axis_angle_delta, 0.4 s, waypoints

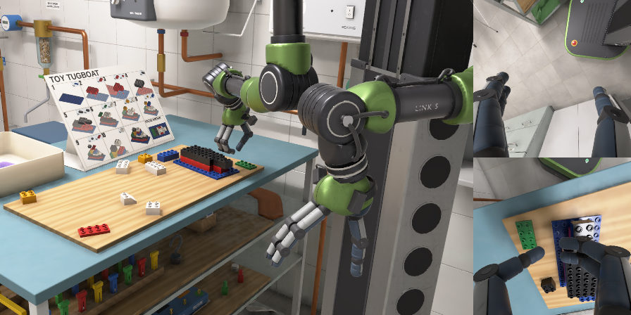R 68 -516 69, 0 1 -100, 87 49 0, 20, tips 0 -19 129, 12 18 130, -12 18 131. L 148 222 140, 28 0 -96, -96 0 -28, 126, tips 0 75 145, 12 -74 147, -12 -74 147. Base. Camera 470 819 529, -28 -90 -32, -96 28 5

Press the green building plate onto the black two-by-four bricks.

right position: -4.5 -2.2 -2.1; rotation: -0.63 0.03 0.78 0.7; gripper: 2.1; thumb: 0.0 -0.1 0.0; index: 0.0 0.0 0.0; middle: 0.0 0.0 0.0
left position: 0.0 0.0 0.0
base: 0.0 0.0 0.0
